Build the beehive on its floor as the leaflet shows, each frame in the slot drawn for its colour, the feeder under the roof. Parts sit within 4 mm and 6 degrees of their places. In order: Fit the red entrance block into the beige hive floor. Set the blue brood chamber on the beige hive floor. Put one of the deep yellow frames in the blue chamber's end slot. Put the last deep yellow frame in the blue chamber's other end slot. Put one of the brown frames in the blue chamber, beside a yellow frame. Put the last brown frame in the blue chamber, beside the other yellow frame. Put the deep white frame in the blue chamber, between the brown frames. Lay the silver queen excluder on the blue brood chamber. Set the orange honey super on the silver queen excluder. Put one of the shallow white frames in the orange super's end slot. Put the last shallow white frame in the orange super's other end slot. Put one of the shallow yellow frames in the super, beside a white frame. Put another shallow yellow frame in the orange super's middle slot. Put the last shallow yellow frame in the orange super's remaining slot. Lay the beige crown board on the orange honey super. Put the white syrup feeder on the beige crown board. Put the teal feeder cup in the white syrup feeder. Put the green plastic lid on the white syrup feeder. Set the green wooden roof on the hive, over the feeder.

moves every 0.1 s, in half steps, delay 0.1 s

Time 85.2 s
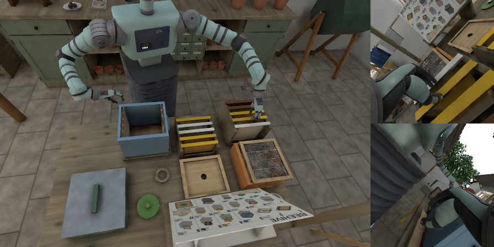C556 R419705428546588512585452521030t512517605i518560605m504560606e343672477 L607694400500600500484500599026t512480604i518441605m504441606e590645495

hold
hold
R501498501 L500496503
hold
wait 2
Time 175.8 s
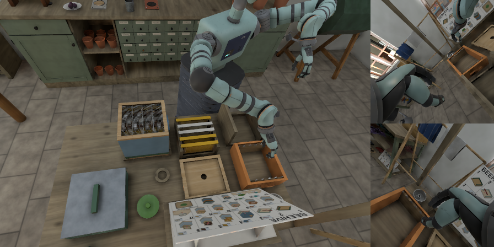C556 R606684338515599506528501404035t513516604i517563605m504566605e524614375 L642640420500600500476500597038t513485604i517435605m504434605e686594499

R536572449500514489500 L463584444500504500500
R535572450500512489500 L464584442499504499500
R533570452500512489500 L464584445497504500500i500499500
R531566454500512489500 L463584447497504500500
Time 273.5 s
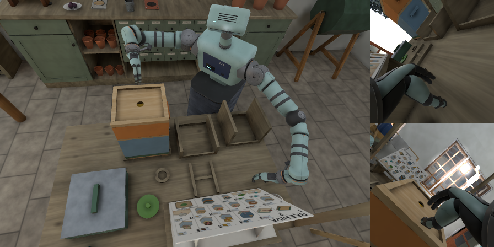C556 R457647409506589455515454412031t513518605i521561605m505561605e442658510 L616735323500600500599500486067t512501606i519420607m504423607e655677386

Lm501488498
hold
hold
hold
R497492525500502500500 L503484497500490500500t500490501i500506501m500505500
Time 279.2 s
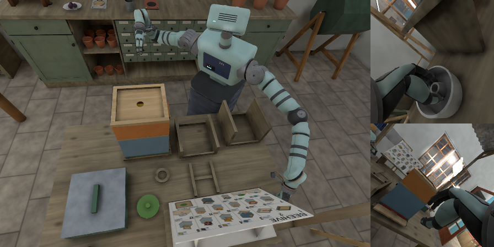C556 R449660479498588452496452412030t513518605i521561605m505560605e464686567 L630740295500600500525500597026t512482605i520444606m505443606e654672384

Lt502483496i499505498m500506497
L500494503t502485497
L500480503t501485496i499507498m500508497
L501460501
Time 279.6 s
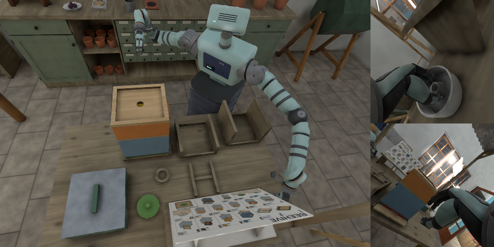C556 R449660479498588452496452412030t513518605i521561605m505560605e464686567 L630739295500600500525500597024t513480604i520443605m506443605e654671384

L501438501
L500420503499498501500
L500404503
L500394503
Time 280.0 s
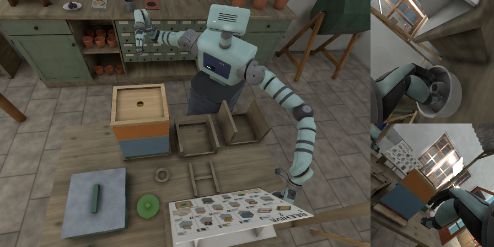C556 R449660479498588452496452412030t513518605i521561605m505560605e464686567 L630723295500600499524501597024t513480604i520443605m506443605e657661386

L500390503
L500390503
L499390504500502500500
L494390509500504500500
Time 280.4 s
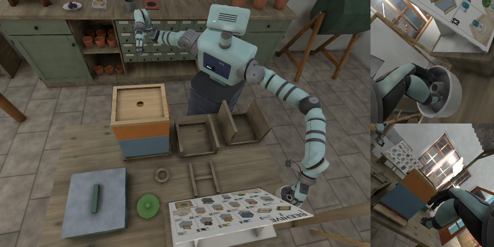C556 R449660479498588452496452412030t513518605i521561605m505560605e464686567 L630699295500600499524501597024t513479604i520443605m506443605e659651388

L486392514500506500500
L476396521500510500500
L465402530500514500500
L455410537501518501500
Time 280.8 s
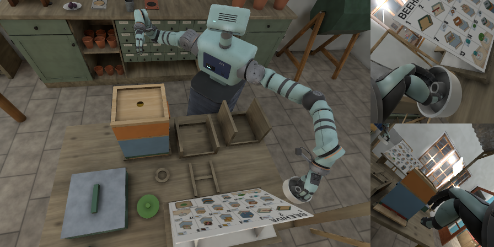C556 R449660479498588452496452412030t513518605i521561605m505560605e464686567 L625677299500600499531501595024t513479604i520443605m506443605e659645389

L445422544501522501500
L436434552500526500500
L427448557500528500500
L420460562501532501500
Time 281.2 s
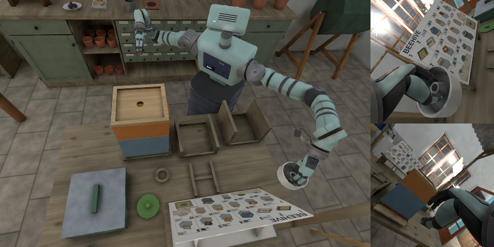C556 R449660479498588452496452412030t513518605i521561605m505560605e464686567 L613663308500600499546501589024t513479604i520443605m506443605e658642390

L417470565501534501500e491494494
L414478565501534501500
L414484565501532501500
L416488566501532501500
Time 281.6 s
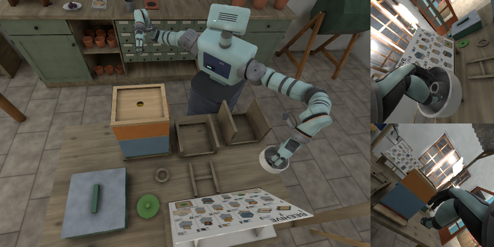C556 R449660479498588452496452412030t513518605i521561605m505560605e464686567 L592657323500600499568500573024t513479604i520443605m506443605e656641388

L416486569501534501500
L417486570501534501500
L419486572501534501500
L420486573500534500500
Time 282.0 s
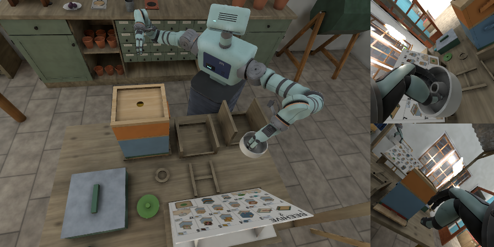C556 R449660479498588452496452412030t513518605i521561605m505560605e464686567 L574655338500600499585500553024t513479604i520443605m506443605e651643383

L423488576501534501500
L426488579501534501500t502486497
L427486580501532501500
L430486583501532501500
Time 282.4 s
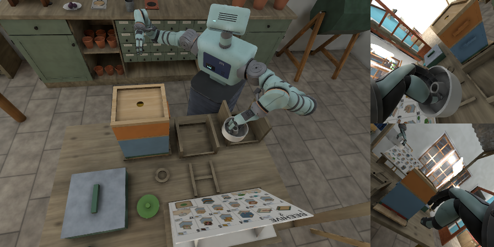C556 R449660479498588452496452412030t513518605i521561605m505560605e464686567 L557652354500600499595500531024t513480604i520443605m506443605e641645378

L435486584501534501500
L437486584503532500500
L437486587503532500500
L442486588500532500500
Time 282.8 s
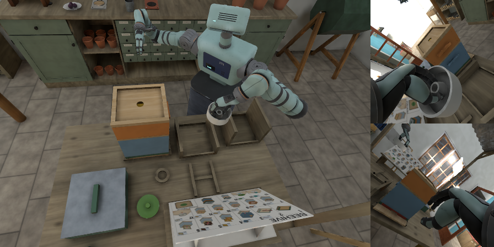C556 R449660479498588452496452412030t513518605i521561605m505560605e464686567 L543650373501600499600499506024t513480605i520443605m506443605e627644374

L443486590501530501500
L445486591501530501500
L447486591501532501500
L447486591501532501500
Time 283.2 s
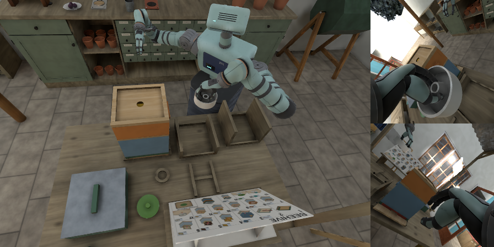C556 R449660479498588452496452412030t513518605i521561605m505560605e464686567 L531647390501600499599499486024t513480605i520443605m506444605e616642372

L447486591501530501500
L447486588501530501500e410498512
L447488588501530501500
L447490588500530503500
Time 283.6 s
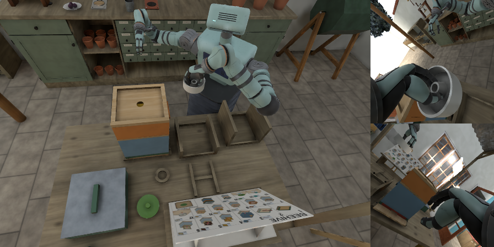C556 R449660479498588452496452412030t513518605i521561605m505560605e464686567 L517645413501600500592499460024t513480605i520443605m506444605e592640375

L454494581500528503500
L463496570501524501500
L471500553501518501500
L479504538501512501500
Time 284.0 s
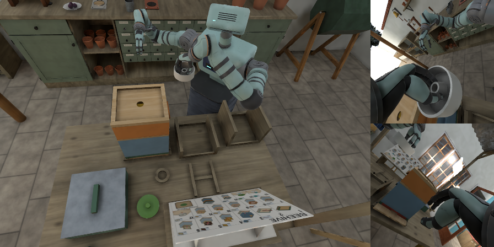C556 R449660479498588452496452412030t513518605i521561605m505560605e464686567 L507645428500600499583499444024t513480605i520443605m506444605e578639380

L490504521501506501500
hold
hold
hold
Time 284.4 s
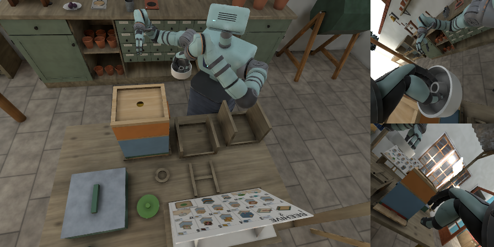C556 R449660479498588452496452412030t513518605i521561605m505560605e464686567 L506646431500600500581500442024t513480605i520443605m506444605e575639382

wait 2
L504496499
hold
L506498500
hold
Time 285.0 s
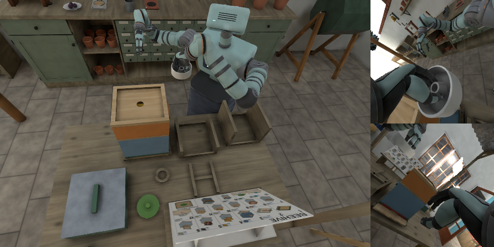C556 R449660479498588452496452412030t513518605i521561605m505560605e464686567 L506646430500600500581500442024t513480605i520443605m506444605e576639381

hold
L503496500
B501496504
B502490510
